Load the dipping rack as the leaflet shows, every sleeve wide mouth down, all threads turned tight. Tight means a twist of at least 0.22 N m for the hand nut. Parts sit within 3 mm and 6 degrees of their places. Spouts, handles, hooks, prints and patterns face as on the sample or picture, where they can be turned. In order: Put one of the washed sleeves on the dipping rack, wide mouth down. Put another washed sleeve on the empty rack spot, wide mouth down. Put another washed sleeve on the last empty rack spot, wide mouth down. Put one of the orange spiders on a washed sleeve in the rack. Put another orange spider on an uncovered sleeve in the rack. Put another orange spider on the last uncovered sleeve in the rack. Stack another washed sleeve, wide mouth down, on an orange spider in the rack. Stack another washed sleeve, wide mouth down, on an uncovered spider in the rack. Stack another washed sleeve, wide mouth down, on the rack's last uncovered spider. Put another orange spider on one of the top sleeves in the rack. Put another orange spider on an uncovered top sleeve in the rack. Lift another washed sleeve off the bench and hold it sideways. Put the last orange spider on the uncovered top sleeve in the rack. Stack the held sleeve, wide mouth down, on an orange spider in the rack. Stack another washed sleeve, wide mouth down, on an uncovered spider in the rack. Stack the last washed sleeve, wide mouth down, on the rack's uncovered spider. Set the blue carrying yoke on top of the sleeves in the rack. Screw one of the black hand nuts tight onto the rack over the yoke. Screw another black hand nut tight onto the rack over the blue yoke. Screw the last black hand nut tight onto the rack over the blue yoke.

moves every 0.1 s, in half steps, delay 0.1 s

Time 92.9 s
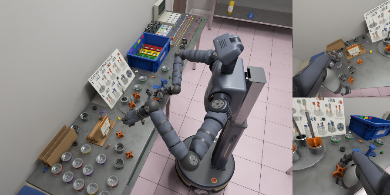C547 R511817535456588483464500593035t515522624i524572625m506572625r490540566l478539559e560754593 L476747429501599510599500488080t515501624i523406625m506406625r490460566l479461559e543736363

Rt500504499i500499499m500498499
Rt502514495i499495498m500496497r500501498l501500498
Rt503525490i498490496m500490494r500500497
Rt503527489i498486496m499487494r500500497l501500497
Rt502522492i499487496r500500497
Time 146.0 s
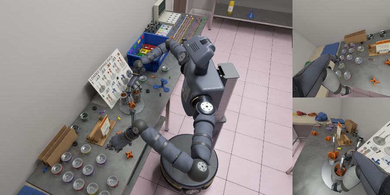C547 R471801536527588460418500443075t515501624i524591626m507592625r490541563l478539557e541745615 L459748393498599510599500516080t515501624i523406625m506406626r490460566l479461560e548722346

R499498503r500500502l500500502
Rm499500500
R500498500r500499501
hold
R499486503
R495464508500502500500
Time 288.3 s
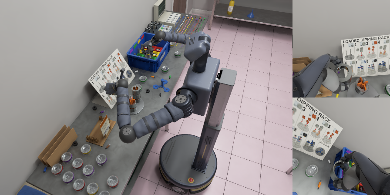C547 R495763610500600500418500558056t516510624i524581625m507582625r490543556l478542551e587743621 L439763515508587549599500484056t515489625i523417625m506418625r490457556l478459551e466741410

L544528580501494504500
L533548556501494504500
L518568527501494502500
L506564506
L501546497
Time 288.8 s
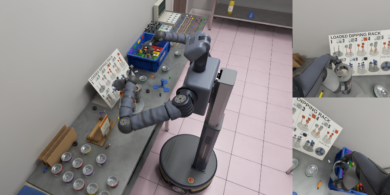C547 R496763611500600500418500558056t516510624i524581625m507582625r490543556l478542551e587743621 L447776530504587550599502489056t515489625i523417625m506418625r490457556l478459551e465749423

L501522497
L502504499
hold
hold
Rt501532494i498485498 L502504499498500501500
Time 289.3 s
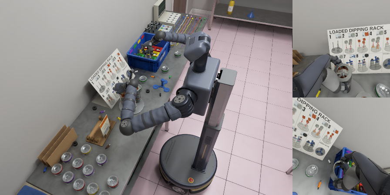C547 R496763610500600500418500558056t516510624i524581625m507582625r490543556l478542551e587743621 L447781530504587550599502489056t515489625i523417625m506418625r490457556l478459551e466751423

L500512500
L501520502
L500524500e502504499
L501522497
L501520497
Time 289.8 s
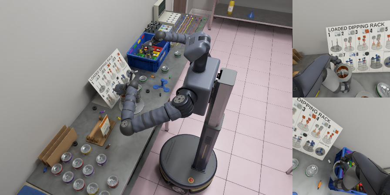C547 R496763610500600500418500558056t515510624i524581625m507582625r490543556l478542551e587743621 L447785531504587549599502489056t515489625i523417625m506418625r490457556l478459551e466752423

L501516497
L502512499
hold
Lt501467492i498517498m501518496
hold
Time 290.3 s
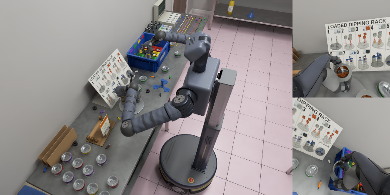C547 R496762610500600500418500558056t515510624i524581625m507582625r490543556l478542551e587743621 L447789531504587549599502489056t515489625i523417625m506418625r490457556l478459551e467754423

hold
Lt500483498i499508500m500509499
Lt500500501i500499500m499500500
Lt500501500i500499500m499499500
Lt500502500i500497500m500498500
Lt500503500i500497500m500497500
Lt500508500i500493500m500492500r500501502l500501502
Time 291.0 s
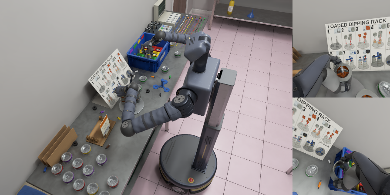C547 R496763610500600500418500558056t515510624i524581625m507582625r490543556l478542551e587743621 L447789531504587549599502489061t515491624i523415625m506415625r490457556l478459551e467754423

Lt500508500i500493500m500491500r500502504l500501504
Lt500505500i500496500m500496500r500501503l500501503
Lt500501500r500501506l501501505
hold
Lt500499500r500501505l501501504
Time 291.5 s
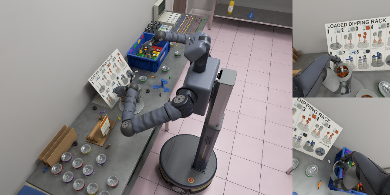C547 R496762610500600500418500558056t515510624i524581625m507582625r490543556l478542551e587743621 L447789531504587549599502489077t515499625i523408625m506408626r490459561l478460555e467754423

Lr500500502l500500502
L501498497r500500502
Lr500500501
hold
L500498500
R494494489497502503500 L501486496
R483492470488504509500 L500464489501500497500
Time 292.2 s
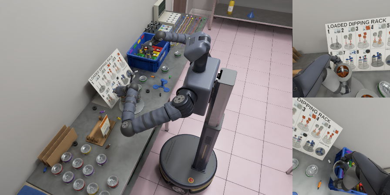C547 R495762610500600500419500558056t515510624i524581625m507582625r490543556l478542551e587743621 L447789530504587549599502489076t515499625i523408625m506408626r490460566l479461559e467753423

R468488448481504513500 L497454486505498492500
R460486431475506520500 L495456485512496481500
R453484423472508523500 L494464483518494472500
R453486421470508523500 L493468486521492469500
R453486421470506523500 L493472486520492467500e506494470
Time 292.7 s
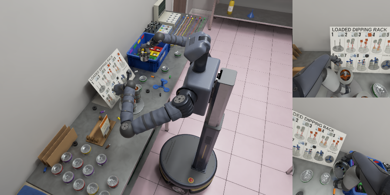C547 R486760596486597482422500562056t515510624i524581625m507582625r490543556l478542551e580748620 L446779528513582556599490492076t515499625i523408625m506408626r490460566l479461559e467750418

R453486421471504525500 L493476486520492467500e506492470
R453488421473504525500t503533494i498485498 L491478486521492469500t500502500i500498500m500498500
R453488423473504525500 L491482486521492469500
R453490423471502525500 L491484486521492469500
R453490423472502527500 L490486489521494469500
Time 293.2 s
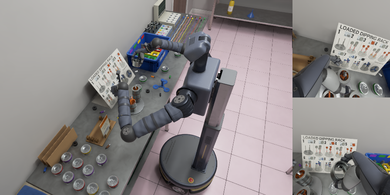C547 R472757574464584459425500566056t514510624i523580625m506582625r490543556l478542551e568758614 L445772525530563572593462495079t515500625i524406626m506407626r490460566l479461559e469750411

R456490425472502527500e468544465 L490488489521494469500
R454492425471500525500e469544460 L490488489521492469500
R454492425471498525500 L489490487521492469500
R455494427473498525500 L490492489519492470500
R455494427473498527500 L490494489519492470500
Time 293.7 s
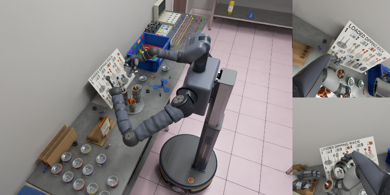C547 R459754553446559440425500566056t514510624i523580625m506582625r490543556l478542551e559771603 L442768522539537584578439491079t515501625i524406625m506406626r490460566l479461559e472752406

R455494427472496527500 L490492489521492469500
R455494429471496525500t505533493 L491494488521494469500
R457494433472496523500e478542433 L490494489521494469500
R462496441476494521500e482534443 L490494489521492469500
R471496455481496518500e487526452 L490494491521492469500
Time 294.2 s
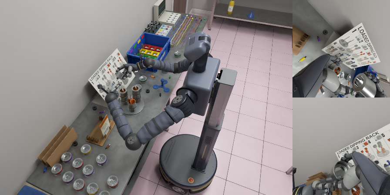C547 R444752531439525425422499563056t515510624i523581625m506582625r490543556l478542551e552786583 L438765519539506592556420481079t515501625i524406625m506406626r490460566l479461559e476757402

R484496472489498510500e492516467 L493496492519492470500
R496496489495498504500 L493494492519492470500
L493492492521492469500t503499500
L491492493521492469500
L493494492521494469500
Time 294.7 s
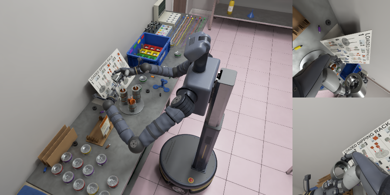C547 R441751526439515422421499562056t515511624i523581625m506582625r490543556l478542551e551788579 L436762517530478593534411468079t515501624i524406625m506406626r490460566l479461559e480763401

R500498500 L493492492521494469500
L495490491519492470500
R502498499 L495490491519492470500
L497490492518494474500t499500500
L499492496514496480500
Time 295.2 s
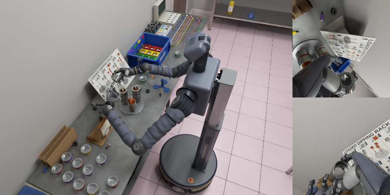C547 R441751526439516422421499562056t515511624i523581625m506582625r490543556l478542551e551788578 L433759515516457589513412455079t516500624i524406625m506406626r490460566l479461559e483768401

L499494498509498488500
L499496498502498495500
Rt502532494
L502500499
hold
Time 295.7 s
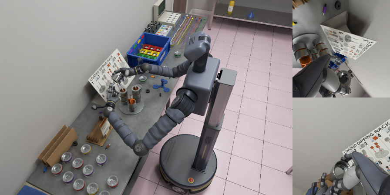C547 R441751526439516422421498562056t515511624i523581625m506582625r490543556l478542551e551788579 L432758514509450586505414449079t515500624i524406625m506406626r490460566l479461559e484770401

hold
hold
L501502502
hold
L503500501
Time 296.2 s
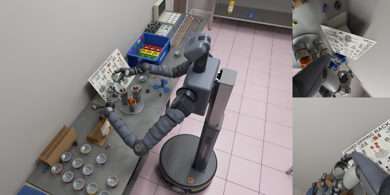C547 R441751526439516422421498562056t514510624i523581625m506582625r490543556l478542551e551788579 L432758514509450586505414449079t515500624i524406625m506406626r490460566l479461559e484770401

hold
Rt505533494
L503498501
L513490512e493492498
L524480525499500503500t500496500i500504500m500503500e490488502
L529478534t500493501i500503501r500500499e489490506
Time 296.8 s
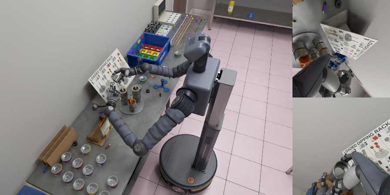C547 R441751526439516422421498562056t515510625i523581625m506582625r490543556l478542551e551788579 L434757516509450586505414449079t515500624i524406625m506406626r490460566l479461559e484770401

L529480534t500497500i500502500r499500500e489492510
L525484529t500493500i500503500m500503499r500500499e490494508
L518486521t501485500i500507500m500507499r500500497l500500497e492494507
Lt500499500i500499500m500501500r500500501l501500500e495496504
L503498503t500507500i500498500m500498501r500500501l500500501
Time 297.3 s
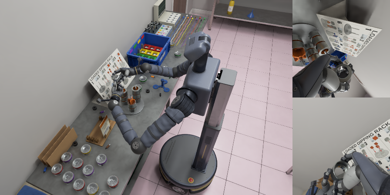C547 R441751526439516422421499562056t514510625i523581625m506582625r490543556l478542551e551788579 L440752523509450586506414450061t515489625i523413626m506413625r490460564l479461558e481767403

Lt500510499
Lt500498500i500502500m500505500
Lt500489500i500510500m500512500
Lt500488500m500512500
Lt500501500i500509500m500500499
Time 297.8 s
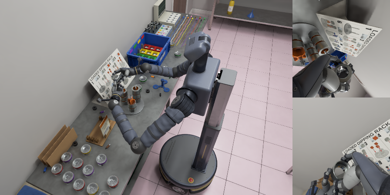C547 R441751526439516422421498562056t515510625i523581625m506582625r490543556l478542551e551788579 L440753524509450586506414450059t515491625i524416626m506417626r490460566l478461560e481767403

Lt500495500i500499500m500503499
Lt501481498i499504499m500509497r500500498l501500498
Lt502469495i499509499m499515497r500500497
Lt502468494i499512499m499516497r500500497l501500497
Lt502467493i499515498m500519496r500500497
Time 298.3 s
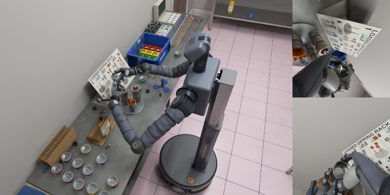C547 R441751526439516422421499562056t515510625i523581625m506582625r490543556l478542551e551788578 L440752524509450586506414450056t516489624i523417626m506417625r490460563l479461557e481767403

Li499516498m500520496r500500497l501500498
Lr500500497l501500498
Li499515498r500500497l500500498
hold
Rt503525496i499489498m500487497 Lt501467493r500499497l500500498
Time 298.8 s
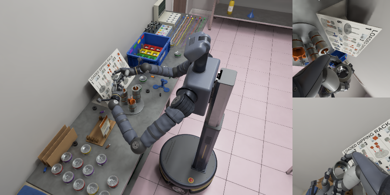C547 R441751526439516422421499562056t515510625i523581625m506582625r490543556l478542551e551788579 L440753524510450586506414450056t516489625i524418625m506418625r490460559l479461554e481767403

Rt501509500i500496500m500495500
Rt500499500i500501500m500501500
Rt500498500i500502500m500502500 Lr499499499l500499499
Rt501498500i500503500m500503500 L502498499
Rt501496500i500505500m500504500
Rt501490500i500512500m500511500r500498504l501498502 Lm500520495r500498499l500499499
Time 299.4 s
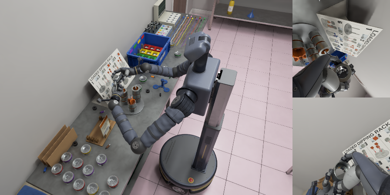C547 R441751526439515422421498562061t514507625i523583625m506584625r490543556l478542551e551788579 L440753523509451586506414450056t515488625i524418625m506417626r490459557l478460552e481767403

Ri500510500m500509500r500499504l500499503
Rt500495500r500498507l501498505
hold
Rt500501500r500500504l500500502
Rr500500502l500500502
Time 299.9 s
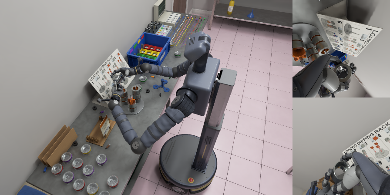C547 R441751526439516422421498562081t515498625i523594625m506594626r490540563l479539556e551788579 L440753523509451586506414450056t515488625i524418625m507417626r490457556l478459551e481767403

Rr500500502
Rr500500502l500500502
hold
R503498501r500500501l500500501
R504498505 L499498498
R518488521 L491504488498502505500
R530480536502498499500l501499501 L481508477495504510500
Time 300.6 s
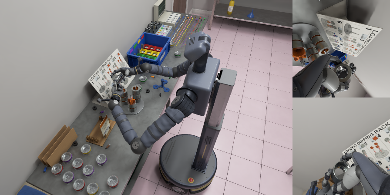C547 R442751527439516422421499562080t515499625i523594625m506594626r490540566l478540559e552788580 L440753523510451586506414450056t515488625i524418625m507417626r490457556l478459551e481767402

R529482534511490496500 L480508473490506519500
R524488525521482493500 L480504475484508527500
R522496520524476491500 L480500473484508531500
R526500520526472491500 L481500471482508532500
R533506522527472492500 L483496470482508532500
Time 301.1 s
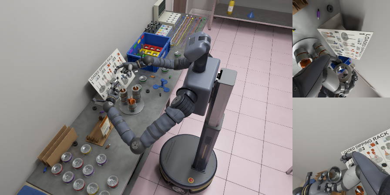C547 R448748534449528419415495552080t515499625i523594625m506594626r490540566l479539560e554777595 L435755517523463590520411458056t515488625i524418625m507417626r490457556l478459551e480764401

R540510524526472495500t500503500i500496500m500496500 L485494469482508532500t504468493i498515498
R547514525524470496500t500511500i500488500m500488500 L484492467483508530500
R553516528524470496500t500511500i501488500 L483492466483508530500
R555522529525470498500t500510500i501489500m500489500 L485492465482510532500
R560526530525470498500t500503500i500495500m500495500 L485490465482510532500
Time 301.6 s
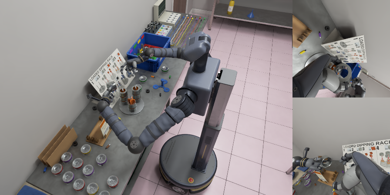C547 R460752540473550418404491526061t515508625i523584625m506585626r490540566l479539560e563761610 L431755508537487592543414471056t516488625i524418625m507417626r490457556l478459551e478757398

R565528532525470499500t500503500i500497500m500496500 L486488467482508532500
R568530535526468501500t500503500 L487488464481508530500
R571534538526468501500t500503500 L487486464483508530500
R572536540524470502500i500498500m500498500 L487486464484508531500
R574538539525470504500t500506499i499496500m500496499r500500498l500501498 L489486464482510532500
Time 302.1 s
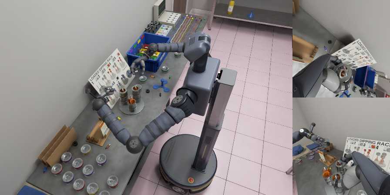C547 R478761550495569427401488496049t515514625i524579625m506578626r490540566l479539560e576755617 L427754498545515588564426480056t516488625i523418625m506417626r490457556l478459551e477750395

R574536541525470506500t500501500i499500500m500501500r499500500l500501500 L489486464482510532500
R574538541525470506500i500502500r500500501 L488486462484508531500
R572538542525470506500r500500501l500500501 L488486462483508530500
R570538541526470508500 L489486464481508530500t501468493e505474483
R567538540524472508500 L489486464482508532500
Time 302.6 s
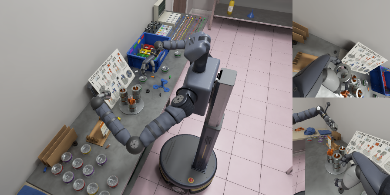C547 R499772562508584446406488467048t515516625i523578625m506578626r490540566l479540560e592750619 L424752488543542580582445485056t516488625i523418625m506417626r490457556l478459551e478745391

R564538536525472510500 L489486464482510532500
R562536535525472510500 L491484463482510532500
R555534533527474511500 L489484464484508531500
R548532527527474511500 L489486464484508531500
R542530523526474512500 L489486464481508530500
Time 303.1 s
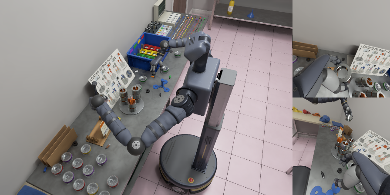C547 R515782573511595470419490442048t515515625i524579625m506579626r490540566l479539560e606741620 L420750478533566567594469485056t514489624i523418625m506417626r490457556l478459551e480739386

R537530519526476514500 L489488464481508530500
R526528512526478514500 L492490467483510530500
R517524507526480512500 L493492469485508529500
R510526503519486510500 L493492475487506524500
R504528501511492507500 L494494483491504516500t504467493
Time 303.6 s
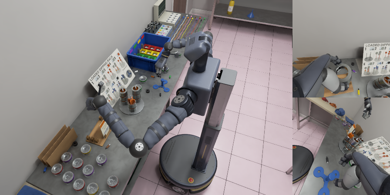C547 R524791578502600497436499424048t515515625i524579625m506579626r490540566l479539560e612734619 L416748467515584552598495480056t514489624i523418625m506417626r490457556l478459551e484736381

R502520499 L497496492495502508500
hold
hold
hold
R504516501
